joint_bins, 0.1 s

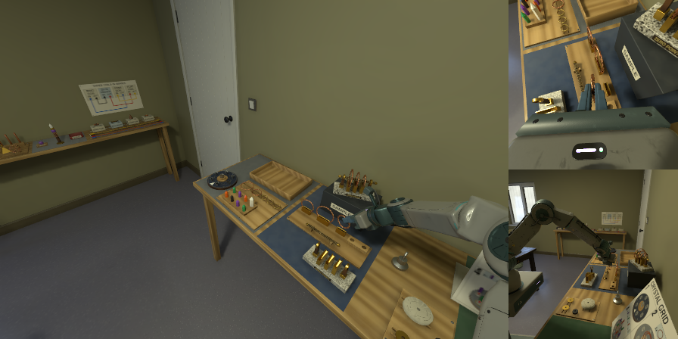R joints 3 41 21 92 42 32 90, 660 257 145, 24 62 -75, 93 -37 0, 6. Torso joints 515. Base. Camera -6 206 728, 66 53 -53, 62 -78 0

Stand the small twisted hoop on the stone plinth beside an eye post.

128 118 131 144 138 112 133 0 128 128 128 128
